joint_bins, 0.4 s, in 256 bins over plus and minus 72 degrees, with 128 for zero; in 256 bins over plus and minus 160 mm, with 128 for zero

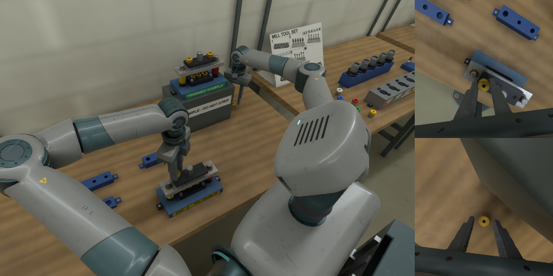R joints 90 54 -98 62 -86 83 77, 688 -554 44, 0 0 -100, 93 36 -1, 46. L joints 106 20 -94 122 104 -83 126, 442 16 168, 0 0 -100, 43 -90 0, 28. Torso joints 693. Base. Camera 29 303 862, 48 -49 -72, -68 -73 5

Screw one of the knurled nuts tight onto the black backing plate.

128 128 128 128 128 128 128 91 127 128 128 128 127 128 128 0 128 128 128 128
